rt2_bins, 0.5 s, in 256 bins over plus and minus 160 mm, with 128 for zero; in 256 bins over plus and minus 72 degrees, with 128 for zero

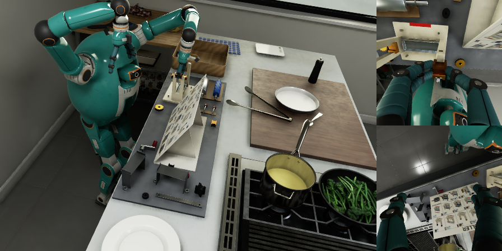R 277 -265 405, 0 0 -100, 0 100 0, 126, tips 0 -75 146, 12 74 147, -12 74 147. L 364 129 198, -13 2 -99, 26 -96 -5, 20, tips 0 19 145, 12 -18 146, -12 -18 146. Base. Camera 1018 -1273 1078, -29 73 -62, 89 45 10

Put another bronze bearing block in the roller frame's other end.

0 128 128 128 128 128 128 0 128 128 128 128 128 128 128 128 128 128 128 88 127 127 128 245 128 128 128 128 128 128 128 128 128 128 128 128
